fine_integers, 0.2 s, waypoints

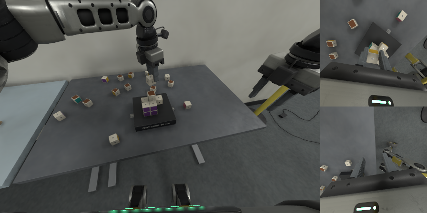R 339 -325 1011, 0 0 -100, -94 -34 0, 51. L 516 13 988, 5 -9 -99, -85 -53 1, 30. Base. Head -2 49. Camera 118 -2 1245, 66 -2 -75, -3 -100 0
33902,-32456,101141,25728,-17988,56,5052,51584,1332,98778,26981,-14876,1426,3032,0,0,0,-312,8503

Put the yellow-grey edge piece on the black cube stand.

33901,-32470,101112,25731,-17992,45,5052,50274,-4101,96805,25373,-17102,1577,2048,-17,-3,-1,-310,8501
